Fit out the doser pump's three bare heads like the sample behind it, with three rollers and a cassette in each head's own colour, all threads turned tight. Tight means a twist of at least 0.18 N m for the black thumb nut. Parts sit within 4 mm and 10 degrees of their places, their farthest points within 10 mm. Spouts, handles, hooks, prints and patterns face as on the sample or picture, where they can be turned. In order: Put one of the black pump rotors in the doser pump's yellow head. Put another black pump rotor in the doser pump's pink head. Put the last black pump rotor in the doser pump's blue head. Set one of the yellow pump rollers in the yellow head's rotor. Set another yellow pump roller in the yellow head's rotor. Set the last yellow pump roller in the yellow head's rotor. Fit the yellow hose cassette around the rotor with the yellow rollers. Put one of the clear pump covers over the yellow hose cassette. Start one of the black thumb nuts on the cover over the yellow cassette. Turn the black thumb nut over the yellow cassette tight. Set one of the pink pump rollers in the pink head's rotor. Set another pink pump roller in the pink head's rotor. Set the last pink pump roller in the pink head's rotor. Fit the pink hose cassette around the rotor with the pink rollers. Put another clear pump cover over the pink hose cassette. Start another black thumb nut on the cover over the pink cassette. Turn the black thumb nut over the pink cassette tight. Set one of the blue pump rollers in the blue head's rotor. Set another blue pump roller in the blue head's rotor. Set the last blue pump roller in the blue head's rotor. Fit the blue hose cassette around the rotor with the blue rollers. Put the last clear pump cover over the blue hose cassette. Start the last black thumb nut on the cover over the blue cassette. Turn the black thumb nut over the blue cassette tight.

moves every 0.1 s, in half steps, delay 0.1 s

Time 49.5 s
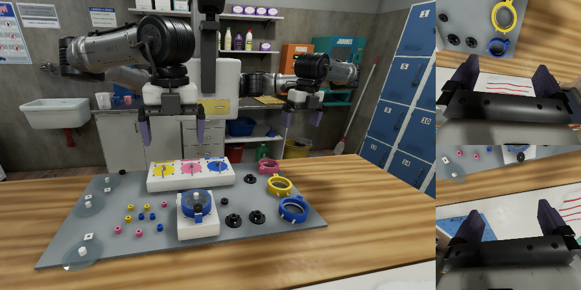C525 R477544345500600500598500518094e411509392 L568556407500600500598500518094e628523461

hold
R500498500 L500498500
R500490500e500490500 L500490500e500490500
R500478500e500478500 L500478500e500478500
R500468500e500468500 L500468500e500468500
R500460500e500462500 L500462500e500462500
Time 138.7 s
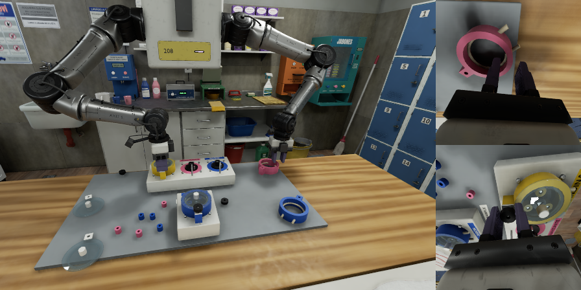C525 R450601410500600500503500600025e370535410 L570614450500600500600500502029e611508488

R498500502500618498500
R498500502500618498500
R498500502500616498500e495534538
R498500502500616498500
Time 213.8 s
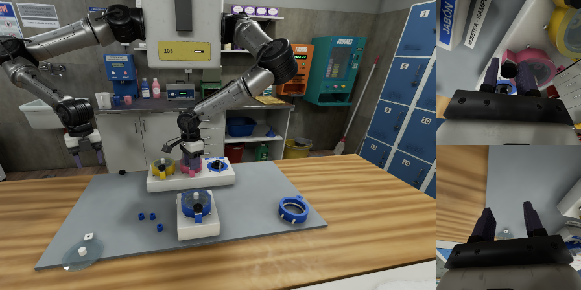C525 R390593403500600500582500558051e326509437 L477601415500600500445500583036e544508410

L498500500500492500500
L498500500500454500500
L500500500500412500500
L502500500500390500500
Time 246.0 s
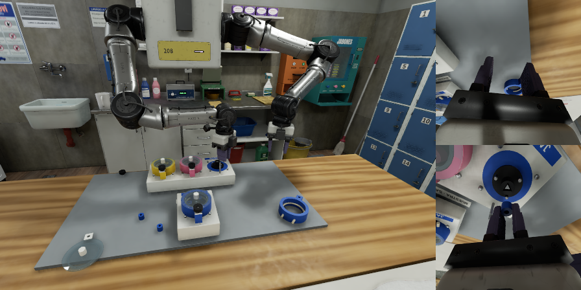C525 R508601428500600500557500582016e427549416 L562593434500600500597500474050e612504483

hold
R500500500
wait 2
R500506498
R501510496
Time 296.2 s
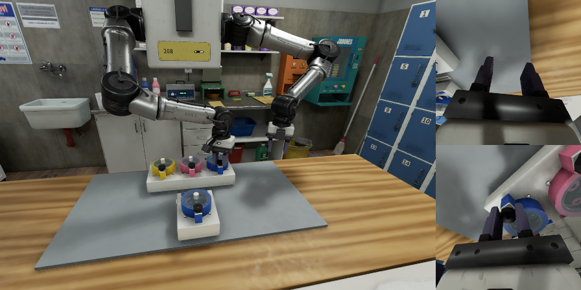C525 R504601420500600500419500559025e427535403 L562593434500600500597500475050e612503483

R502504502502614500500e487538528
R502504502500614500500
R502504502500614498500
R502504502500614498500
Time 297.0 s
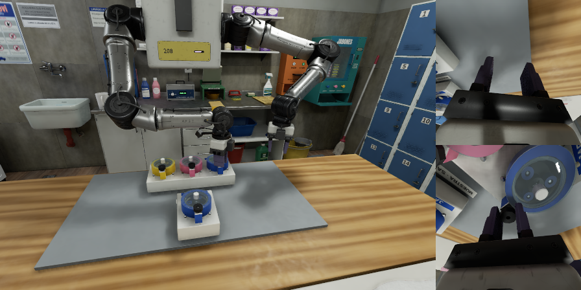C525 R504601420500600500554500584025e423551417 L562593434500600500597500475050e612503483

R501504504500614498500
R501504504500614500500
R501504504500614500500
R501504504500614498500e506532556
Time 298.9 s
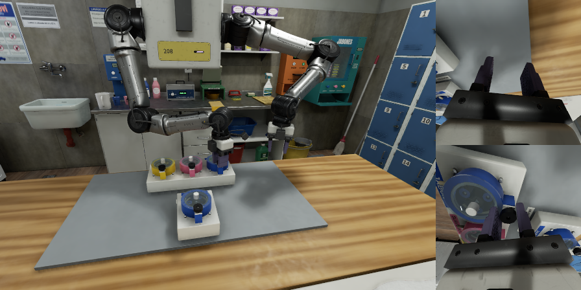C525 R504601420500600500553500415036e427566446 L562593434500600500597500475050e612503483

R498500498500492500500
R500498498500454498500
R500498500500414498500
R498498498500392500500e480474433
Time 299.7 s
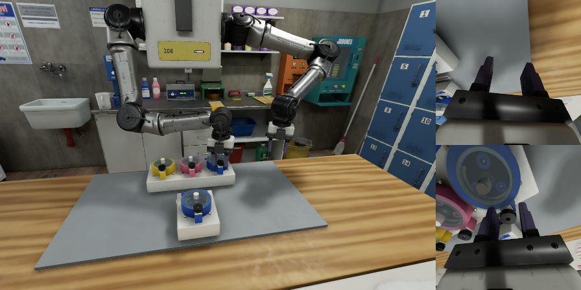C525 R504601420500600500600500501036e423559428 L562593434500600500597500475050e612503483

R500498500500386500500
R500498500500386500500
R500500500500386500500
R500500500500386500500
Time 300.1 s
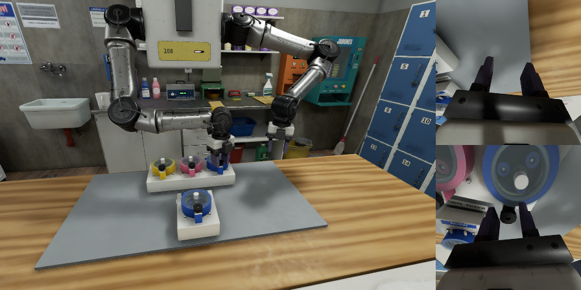C525 R504601420500600500567500574036e422551417 L562593434500600500597500475050e612503483

R500498500502386500500
R500498500502386500500e510454455
R500500500500384500500
R500500500500386500500
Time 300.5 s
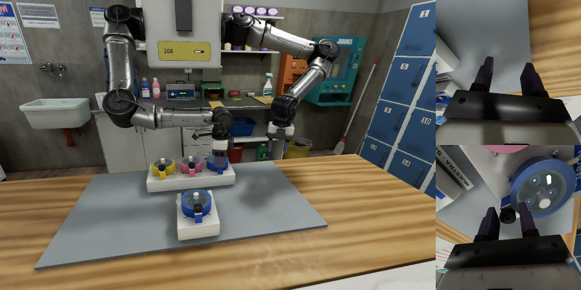C525 R504601420500600500492500600036e424542408 L562593434500600500597500475050e612503483

R500498500500386500500
R500498500500386500500
R500498500500386500500
R500500500500386500500
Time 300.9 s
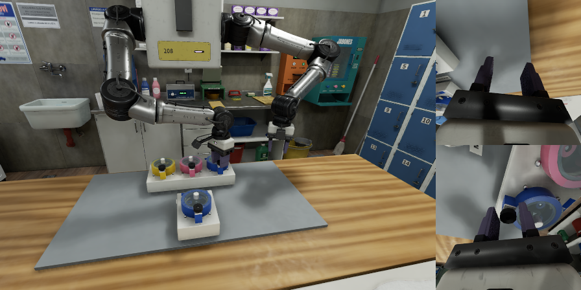C525 R504601420500600500421500562036e427534402 L562593434500600500597500475050e612503483

R500500500500384500500
R500500500500384500500e520456477
R500498500500394500500
R500498498500432500500
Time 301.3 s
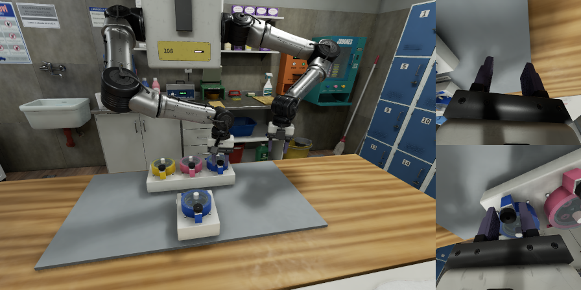C525 R504601420500600500403500476036e431525397 L562593434500600500597500475050e612503483

hold
R500500502502496500500
hold
hold
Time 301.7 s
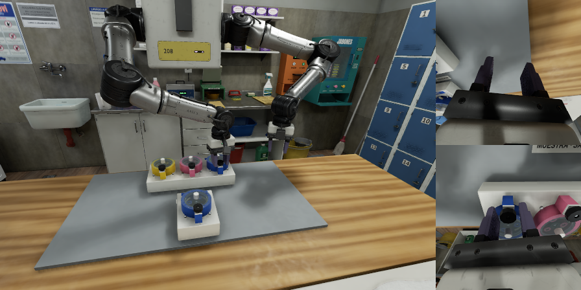C525 R504601420500600500407500464036e432524397 L562593434500600500597500475050e612503483

R500500500500500500464
hold
hold
hold
hold
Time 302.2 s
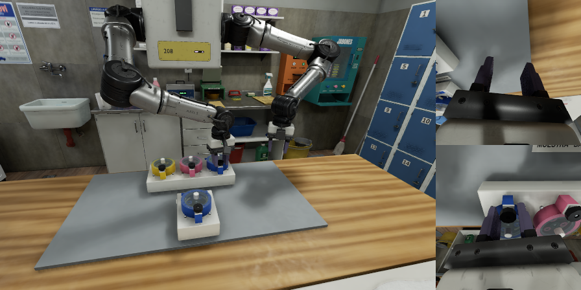C525 R504601420500600500407500464026e432524397 L562593434500600500597500475050e612503483

hold
R500500500500508500500
R500500500500546500500
R500500500500588500500
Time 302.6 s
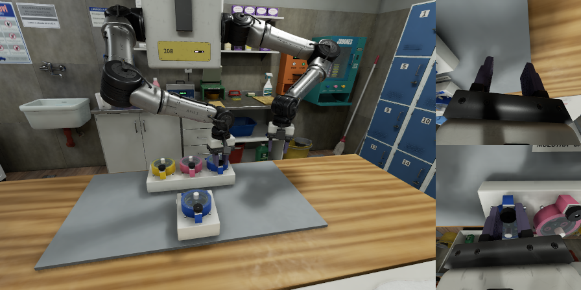C525 R504601420500600500405500469026e431525397 L562593434500600500597500475050e612503483

R500500500500610500500
R500500500500614500500
R500500500500614500500e484536521
R500502500500614500500
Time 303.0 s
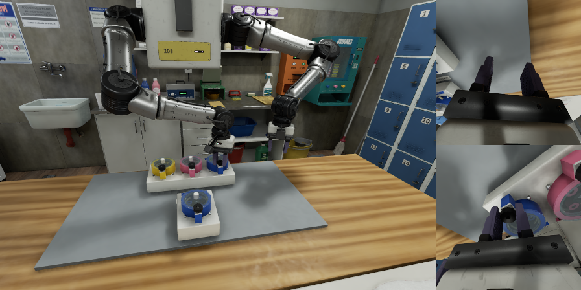C525 R504601420500600500415500553026e427534402 L562593434500600500597500475050e612503483

R500502500500614500500
R500502500500614500500
R498502500500614500500
R498502500500616500500
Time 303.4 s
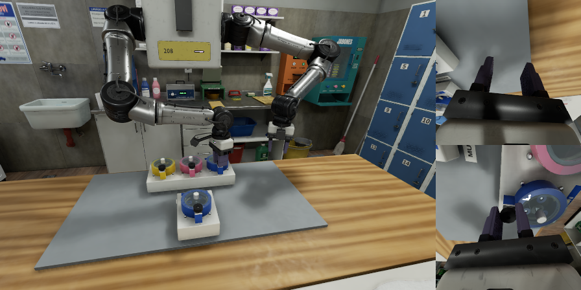C525 R504601420500600500481500598026e424542408 L562593434500600500597500475050e612503483

R498502500502614500500e492538535
R498502500502614500500
R498502500500614500500
R500502500502614500500
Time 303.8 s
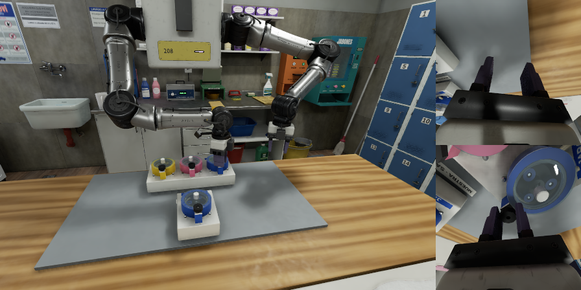C525 R504601420500600500551500586026e422550416 L562593434500600500597500475050e612503483

R500502502502614500500
R500502502502614500500e501536549
R500502502502614500500
R500502502502616500500
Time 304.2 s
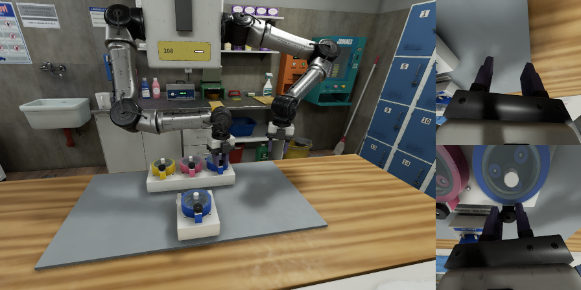C525 R504601420500600499598500522026e423558427 L562593434500600500597500475050e612503483

R500502502502616500500
R500502502502614498500e511528561
R500502500500614498500
R500502500500606498500
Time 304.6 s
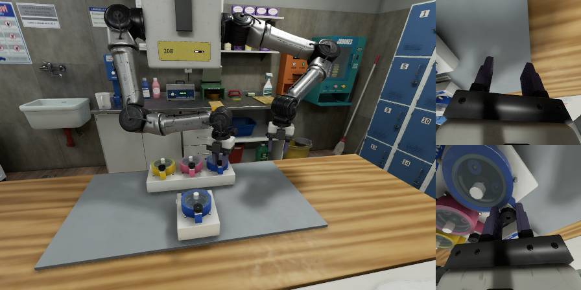C525 R504601420500600500582500443026e425564440 L563593434500600500597500475050e612503483

R500502500500568498500
R500502500500528498500
hold
hold
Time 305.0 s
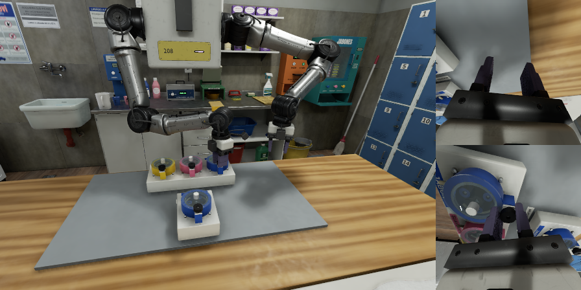C525 R504601420500600500552500415026e427566445 L562593434500600500597500475050e612503483

R500502500500498498510
hold
hold
hold
hold
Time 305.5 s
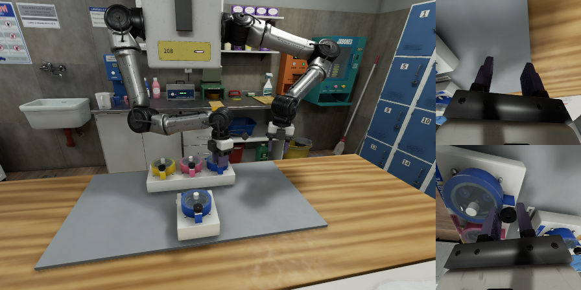C525 R504601420500600500552500415036e427566445 L562593434500600500597500475050e612503483

hold
R502498500500492500500
R502498500500454500500e490490466
R500500500500412500500
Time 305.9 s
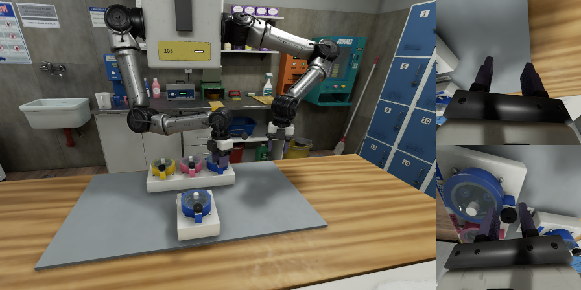C525 R504601420500600500563500422036e426565443 L562593434500600500597500475050e612503483

R498500498500390500500
R500500500500386500500
R502500500500384500500e488466435
R500500500500386500500
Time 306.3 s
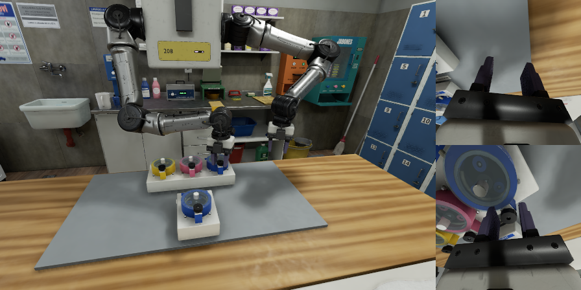C525 R504601420500600500600500492036e423560430 L562593434500600500597500475050e612503483

R500498498500386500500
R500500500502386500500
R500500500502384500500e500460445
R500500500500386500500
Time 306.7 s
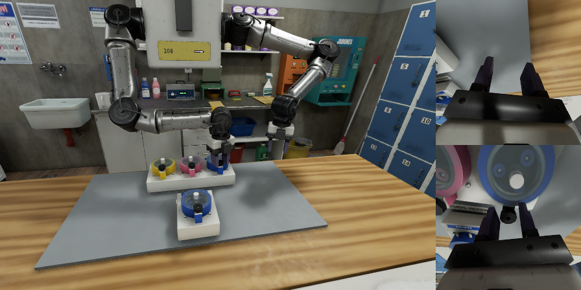C525 R504601420500600500574500568036e422552418 L562593434500600500597500475050e612503483

R500498500500386500500
R502498500500386500500
R500500500500386500500
R500500500500386500500e511456459
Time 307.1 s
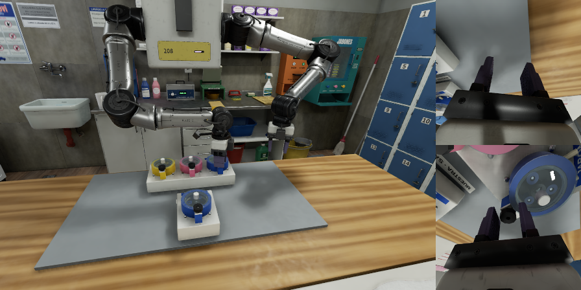C525 R504601420500600500501500600036e424544410 L562593434500600500597500475050e612503483

R500500500500384500500
R502498498500384500500
R502498500502386500500
R500500502502386500500
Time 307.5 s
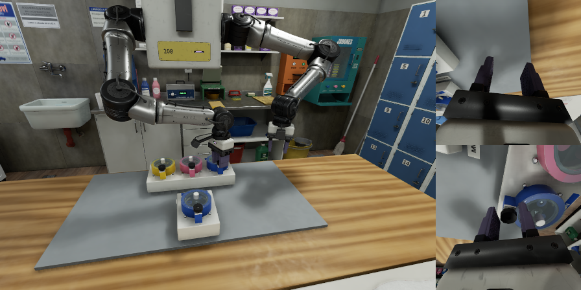C525 R504601420500600500427500569036e427535403 L562593434500600500597500475050e612503483

R500500500500386500500
R500500500500384498500
R502498500500384498500e520454477
R500500500500394500500
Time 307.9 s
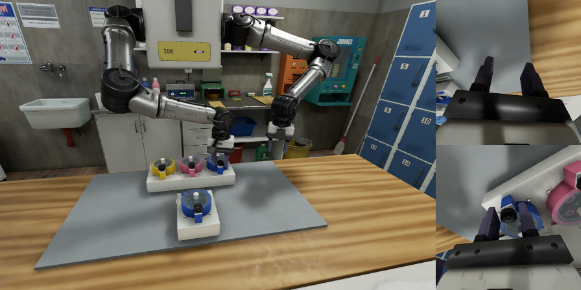C525 R504601420500600500400500493036e430527398 L562593434500600500597500475050e612503483

R500500500500432500500
R500500500500472500500
hold
R500500500500500500464
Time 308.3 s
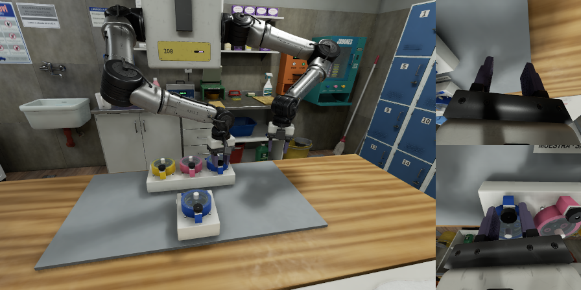C525 R504601420500600500407500463036e432524397 L562593434500600500597500475050e612503483

R500500500
hold
hold
hold
hold
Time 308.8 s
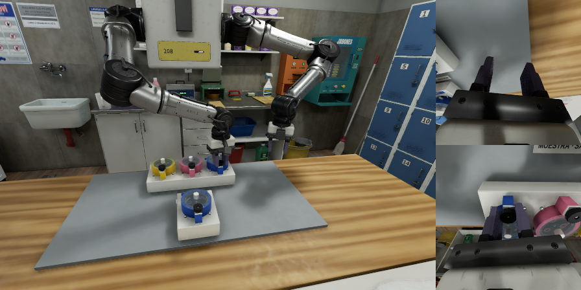C525 R504601420500600500407500463025e432524397 L562593434500600500597500475050e612503483

R502500500500508500500
R502500500500546500500
R502500500500588500500
R502500500500610500500
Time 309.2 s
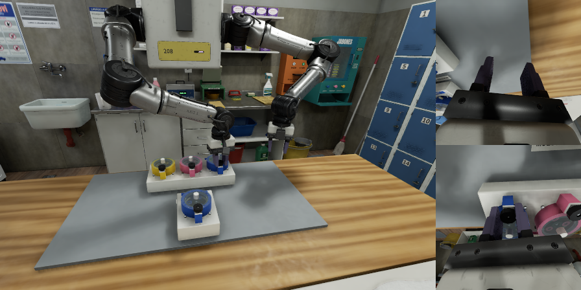C525 R504601420500600500401500484025e430527398 L562593434500600500597500475050e612503483

R500500500500614500500
R500500500500616500500
R500500500500616500500
R500500500500616500500e487536526
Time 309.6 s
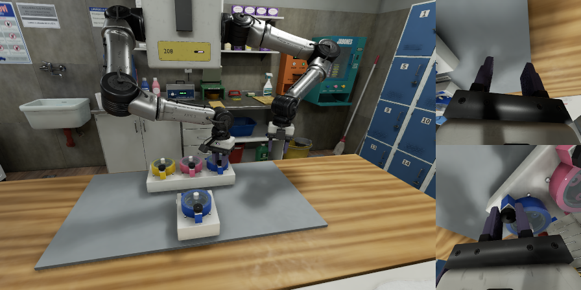C525 R504601420500600500427500568025e426536403 L562593434500600500597500475050e612503483

R500500500500616500500
R500500500502614500500
R500500500502614500500
R500500500502616500500
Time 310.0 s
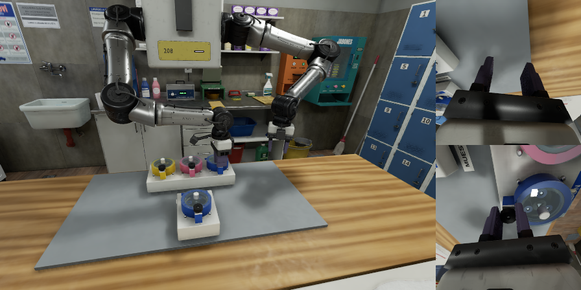C525 R504601420500600500490500600025e424544409 L562593434500600500597500475050e612503483

R500500500502616500500
R500500500502616500500e495538540
R500500500502614500500
R500500500502614500500
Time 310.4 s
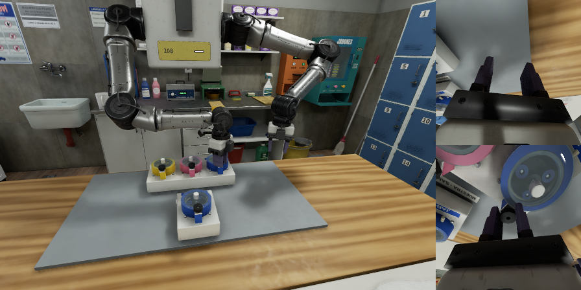C525 R504601420500600500574500567025e422552418 L562593434500600500597500475050e612503483

R500500500502614500500
R500500500502614498500e503536551
R500500500500616498500
R500500500500616498500
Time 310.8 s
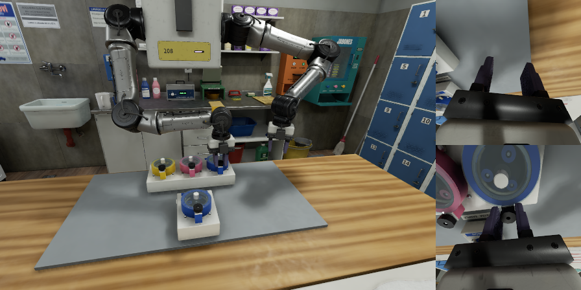C525 R504601420500600500600500502025e423560429 L562593434500600500597500475050e612503483

R500500500500614498500e511528561
R500500500500614498500
R500500500500606498500
R500500500500570498500
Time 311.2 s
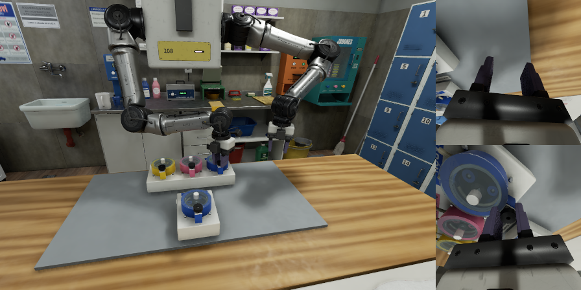C525 R504601420499600500569500428025e426565442 L562593434500600500597500475050e612503483

hold
hold
hold
R500500500500500498511
hold
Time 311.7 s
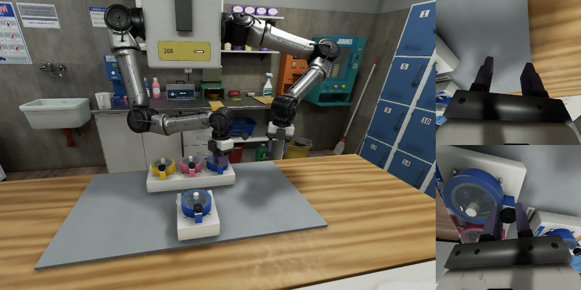C525 R504601420499600500553500415025e427566445 L562593434500600500597500475050e612503483

hold
hold
hold
hold
R500500500500474500500e494494479
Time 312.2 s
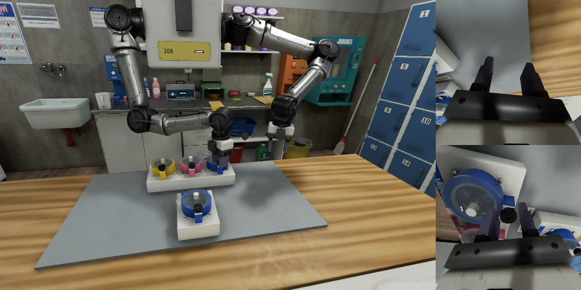C525 R504601420500600500553500415036e427566445 L562593434500600500597500475050e612503483

R500500500500430500500
R500500498500398500500
R500500500500386500500e484472434
R500500500500386500500
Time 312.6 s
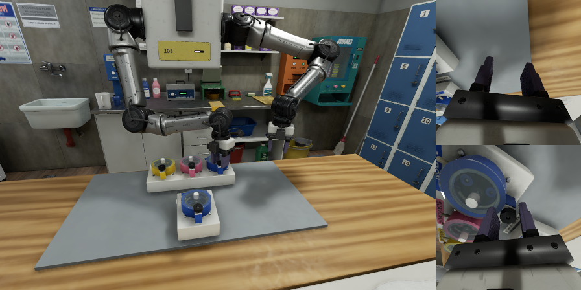C525 R504601420500600500588500453036e424562434 L562593434500600500597500475050e612503483

R500498500500386500500
R500498500500386500500
R502500500500384500500e496462442
R500500500502386500500
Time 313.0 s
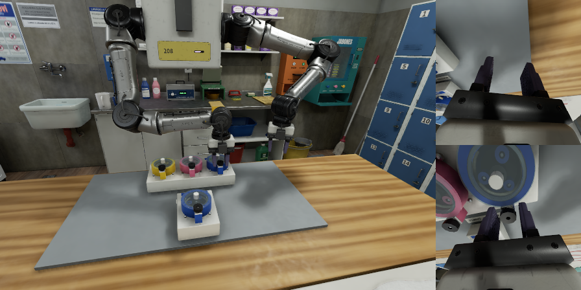C525 R504601420500600499591500542036e422555422 L562593434500600500597500475050e612503483

R500500500502386500500
R500500500500386500500
R500500500500386500500e507456452
R500498500500384500500
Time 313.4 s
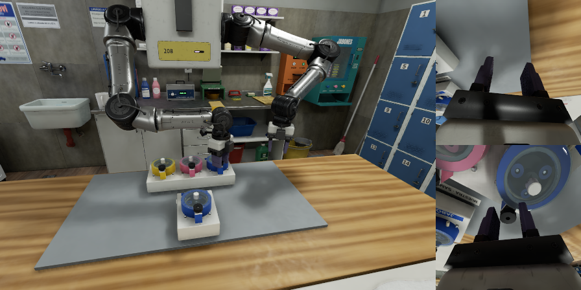C525 R504601420500600500541500591036e423547412 L562593434500600500597500475050e612503483

R502498500500384500500
R502500500500386500500
R502500500500386500500
R500498500500384500500
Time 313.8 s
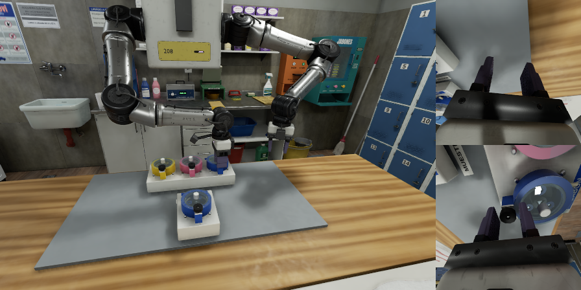C525 R504601420500600500451500587036e426538405 L562593434500600500597500475050e612503483

R500498500502384500500
R500500500502386500500e517454473
R500500500500386500500
R500500500498384500500
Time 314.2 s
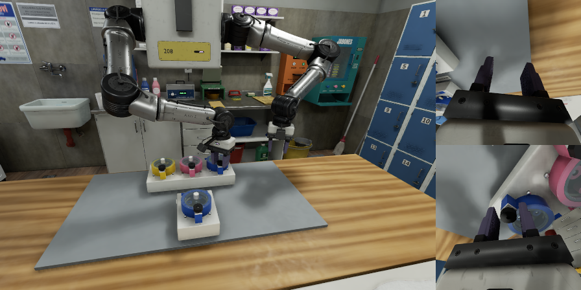C525 R504601420500600500403500524036e429529399 L562593434500600500597500475050e612503483

R500500500500384500500
R500500500500410500500
R500498498500454500500
hold
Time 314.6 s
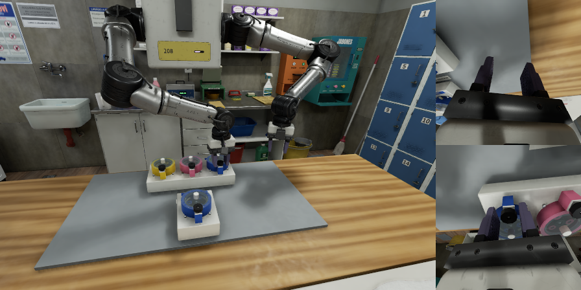C525 R504601420500600500407500464036e432524397 L562593434500600500597500475050e612503483

R500500500
R500500500500500500464
hold
hold
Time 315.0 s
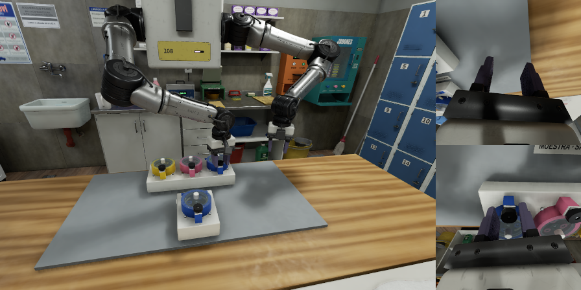C525 R504601420500600500407500462030e432523397 L562593434500600500597500475050e612503483

hold
hold
hold
R502500500500526498500
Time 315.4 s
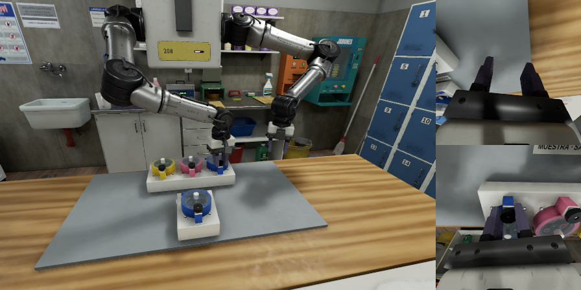C525 R504601420500600500407499464024e432523397 L562593434500600500597500475050e612503483

R502500500500568498500
R502500500500602500500
R502500500500614500500e483536517
R502500500500616498500
